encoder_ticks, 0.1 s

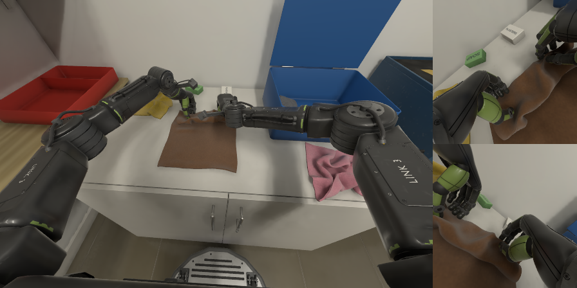R joints 88 13 -109 75 20 -49 96, 680 12 38, 46 10 -88, 87 14 47, 2, tips 18 44 121, 22 61 126, 5 60 125, -13 54 122, -27 55 109. L joints 77 24 -72 54 72 -61 19, 676 149 22, -13 -13 -98, -97 21 10, 32, tips 15 -23 124, 21 -70 126, 4 -70 125, -12 -70 122, -28 -73 109. Torso joints 297. Base. Head 3 49. Camera 102 5 482, 66 3 -75, 5 -100 0
3049,2196,810,2907,2270,1496,3136,2,18,44,121,22,61,126,5,60,125,-13,54,122,-27,55,109,2926,2317,1229,2659,2863,1358,2264,32,15,-23,124,21,-70,126,4,-70,125,-12,-70,122,-28,-73,109,297,0,0,2048,2080,2602

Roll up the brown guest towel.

3049,2195,810,2906,2270,1496,3135,0,20,68,108,20,41,117,5,49,120,-13,54,122,-27,56,109,2923,2316,1228,2657,2862,1359,2264,27,15,-27,123,20,-67,124,4,-70,125,-12,-64,122,-28,-67,109,297,0,0,2048,2079,2602
